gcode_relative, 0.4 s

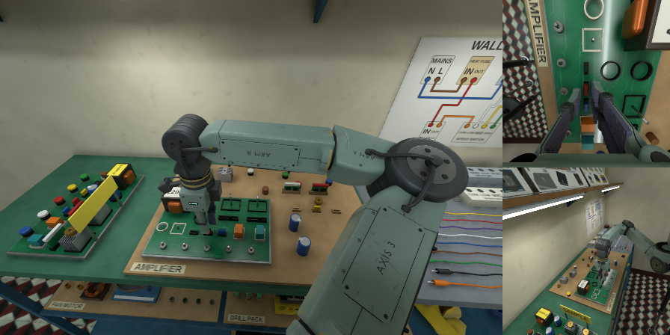R 555 141 75, 0 0 -100, 100 1 0, 17. Base. Head 4 38. Camera 242 6 505, 79 5 -62, 7 -100 0

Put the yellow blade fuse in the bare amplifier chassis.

G91 G1 X20.9 Y-55.0 Z17.6 A0.0 B0.0 C0.0 S23.3
